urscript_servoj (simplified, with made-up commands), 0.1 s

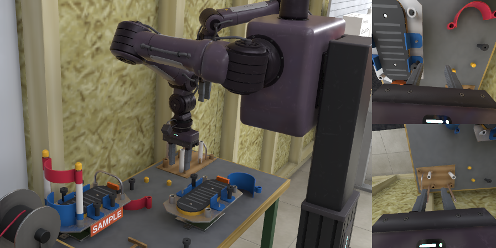R joints 119 56 -123 109 -76 12 140, 468 -271 279, 0 0 -100, 0 100 0, 31. L joints 95 7 -120 102 -61 -1 -90, 385 5 132, -1 0 -100, 100 -5 -1, 49. Torso joints 784. Base. Camera -336 1147 760, 49 -80 -34, -84 -54 5
right: servoj([2.0795, 0.9718, -2.1404, 1.9060, -1.3333, 0.2108, 2.4510])
right: rq_move(182)
left: servoj([1.6661, 0.1297, -2.0868, 1.7869, -1.0652, -0.0183, -1.5649])
left: rq_move(142)
set_torso([0.784])
set_base([0.000, 0.000, 0.0000])

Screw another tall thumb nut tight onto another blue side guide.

right: servoj([2.0854, 0.9728, -2.1383, 1.9074, -1.3392, 0.2153, 2.4509])
left: servoj([1.6267, 0.1529, -2.0650, 1.7125, -1.0842, -0.0193, -1.2506])
set_torso([0.781])
set_base([0.000, 0.000, -0.0001])
